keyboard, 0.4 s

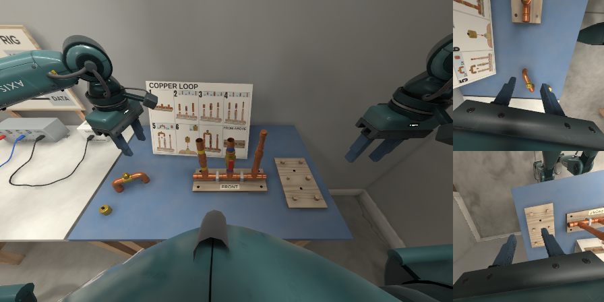R 326 267 241, -2 100 -1, -100 -2 -5, 52. L -255 287 305, -6 100 2, -19 1 -98, 51. Base. Head -4 46. Camera 501, 0 72 69, 100 0 0

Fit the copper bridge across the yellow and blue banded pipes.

L> a73 f51 s3 i1 q25 l2
